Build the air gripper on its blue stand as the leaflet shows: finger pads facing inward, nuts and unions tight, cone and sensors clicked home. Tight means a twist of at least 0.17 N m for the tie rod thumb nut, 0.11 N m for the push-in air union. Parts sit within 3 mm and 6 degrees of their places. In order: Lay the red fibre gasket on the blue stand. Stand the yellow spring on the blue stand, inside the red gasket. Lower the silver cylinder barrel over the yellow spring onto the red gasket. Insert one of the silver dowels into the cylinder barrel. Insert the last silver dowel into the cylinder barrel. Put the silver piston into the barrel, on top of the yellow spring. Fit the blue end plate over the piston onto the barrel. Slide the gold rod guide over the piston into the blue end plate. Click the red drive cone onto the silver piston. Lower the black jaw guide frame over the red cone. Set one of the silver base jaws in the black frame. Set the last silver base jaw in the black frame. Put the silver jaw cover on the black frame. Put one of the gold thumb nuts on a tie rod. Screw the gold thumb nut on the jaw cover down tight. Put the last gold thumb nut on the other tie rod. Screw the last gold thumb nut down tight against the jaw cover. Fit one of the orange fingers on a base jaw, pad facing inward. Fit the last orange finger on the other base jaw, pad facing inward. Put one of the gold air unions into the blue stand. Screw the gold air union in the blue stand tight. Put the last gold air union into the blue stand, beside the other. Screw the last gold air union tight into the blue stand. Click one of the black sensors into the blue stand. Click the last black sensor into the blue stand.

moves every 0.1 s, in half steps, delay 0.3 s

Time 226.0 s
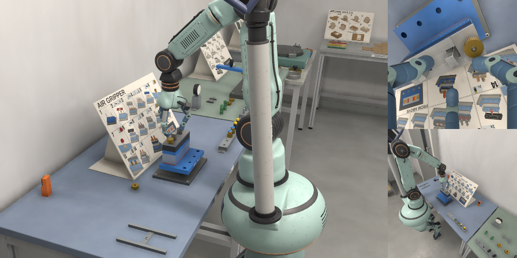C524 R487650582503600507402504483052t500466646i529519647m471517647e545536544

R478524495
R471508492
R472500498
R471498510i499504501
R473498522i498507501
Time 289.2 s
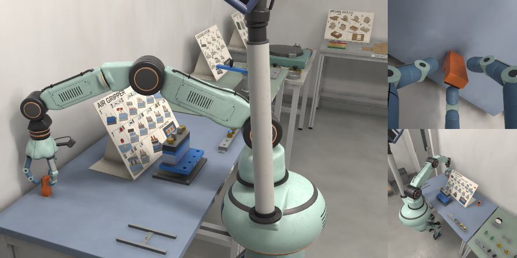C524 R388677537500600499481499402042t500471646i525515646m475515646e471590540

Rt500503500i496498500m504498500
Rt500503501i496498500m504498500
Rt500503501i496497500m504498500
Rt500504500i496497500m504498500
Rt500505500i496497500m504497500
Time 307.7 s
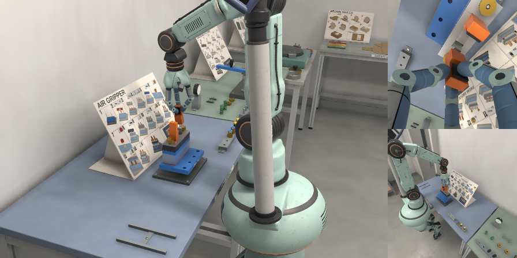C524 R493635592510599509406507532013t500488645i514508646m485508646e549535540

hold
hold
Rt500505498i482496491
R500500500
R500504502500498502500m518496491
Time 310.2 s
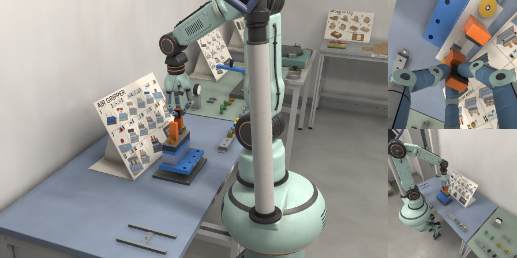C524 R493638592508599508406505533014t500489645i513509646m485508646e549535541

hold
R500502498502500500500
R500506496504496498500t500503498
R500508496506496498500
R500508498
R502508500t500503499
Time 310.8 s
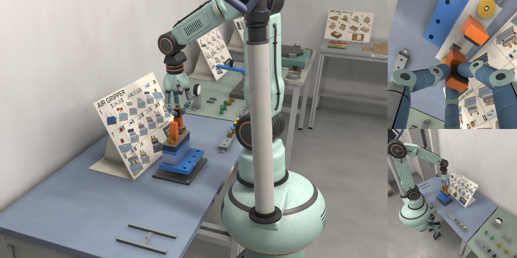C524 R492638591509599509406506532014t500489645i513509646m485508646e548535541

R506506504
R510504505498500502500
R510506505495500508500
R508506503493500515500
R510506503493500516500
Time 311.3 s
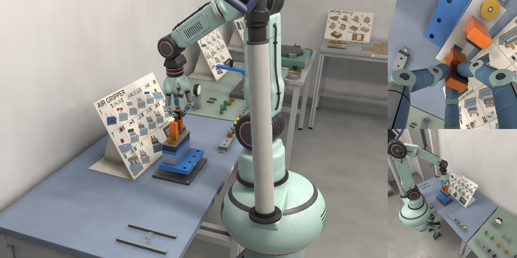C524 R493639591510599511405506531014t500488645i513508646m485508646e548535541

R510508503491500519500
R506508504493500515500
R502510500
R500510498
R498512498
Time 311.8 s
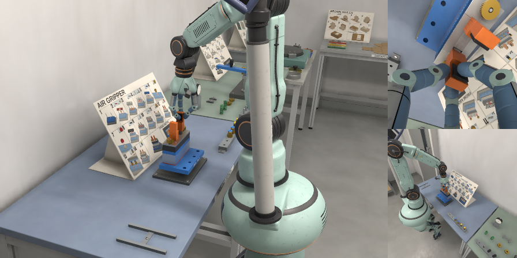C524 R495641592496600504405495531014t500488645i513508646m485508646e551535538

R500512500
R500510500
R500506500
hold
hold
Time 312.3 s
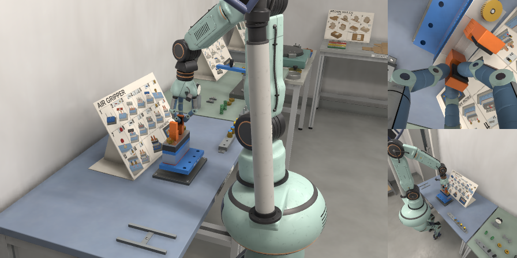C524 R495645592495600503405494531014t500488645i513508646m485508646e550535539

R500502500t500502499i487496494m513496494
Rt500501500i496499499m504499499
Rt500499500i501501500m499501500
Rt500496500i503502500m498502500
Rt500493500i505503500m496503500
Rt500489501i509505500m492506500
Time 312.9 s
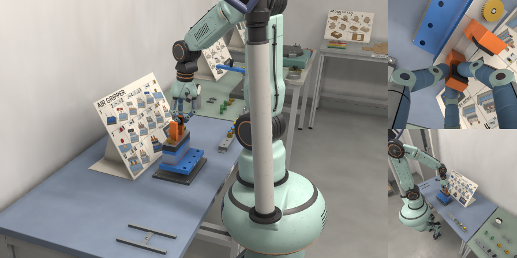C524 R495645592495600503405494531015t500488646i514508646m484508646e549535539

Rt500491501i506503500m493505500
Rm497502500
Rt500497500
Rm501499500
R500498500
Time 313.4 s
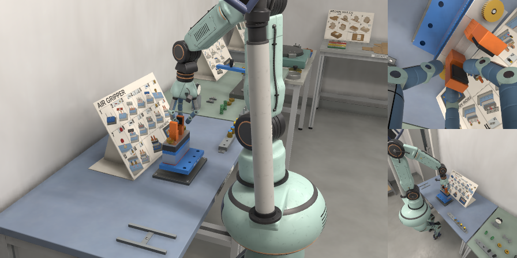C524 R495645592495600503405494531034t500477646i522513646m477513647e549535539

R500488500
R500478500
R500464500500500498500
R500458500498500496500
R498470500495500492500
R498488502493500490500
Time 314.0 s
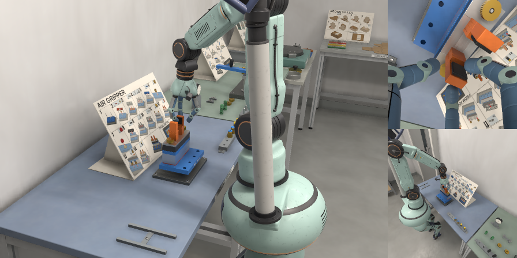C524 R495643592495600503405494531036t500474646i522513646m477513647e551535538

hold
R500500500
hold
hold
hold
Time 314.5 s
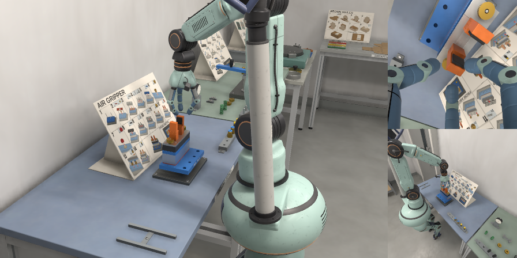C524 R495637592500600500405500531036t500474646i522513646m477513647e550535538

B496497500
B489493500
B481488500
B473483500
B466478500
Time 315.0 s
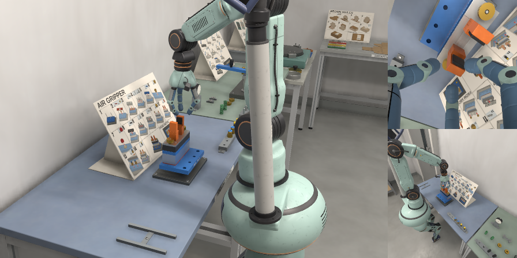C524 R495637592500600500405500531036t500474646i522513646m477513647e551535538

B460475500
B455472500
B451468500
B447466500
B444465500
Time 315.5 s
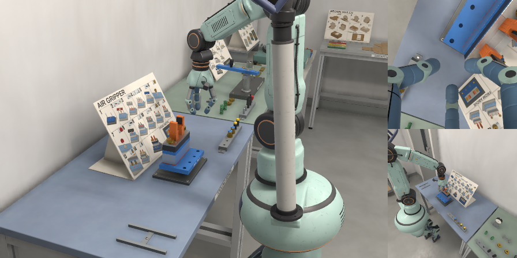C524 R513637596500600500405500531036t500474646i522513646m477513647e569535542

B443464500
B442462500
B442463500
B443464500
B446465500
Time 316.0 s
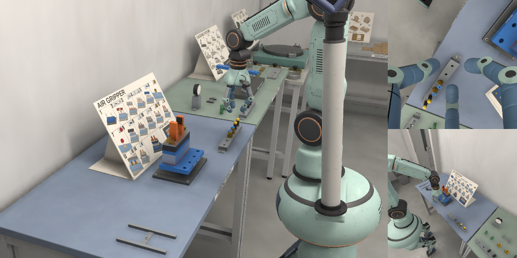C524 R547637603500600500405500531036t500474646i522513646m477513647e602535550

B449467499
B453470499
B458473500
B463477500
B469481500
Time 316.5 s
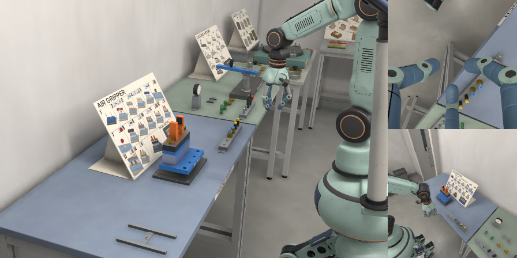C524 R583636611500600500405500531036t500474646i522513646m477513647e638535557

B477485500
B484490500
B492495500
hold
hold
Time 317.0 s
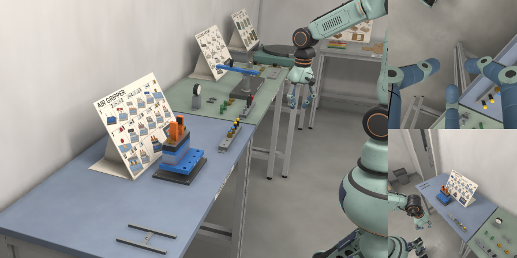C524 R605636616500600500405500531036t500474646i522513646m477513647e659535562

hold
hold
hold
R490494505500498500500t500503499i496498499m504498499
R477492512500496502500t500512495i485491493m515492493
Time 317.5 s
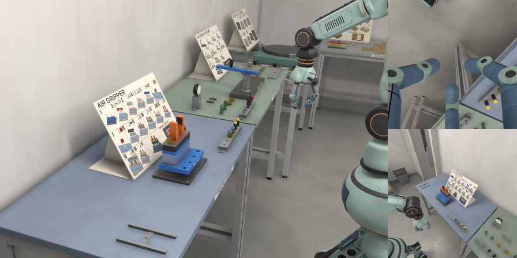C524 R606637617500600500405500531036t500474646i522513646m477513647e661535563

R456506525500490504500t500505499i494496498m506497498
R436524536498486506500t500512496i485492493m515491493
R423538543498482506500t500499501i501500501m500500501
R417546544501482508500t500494503i508505504m492505504
R417550544501482510500
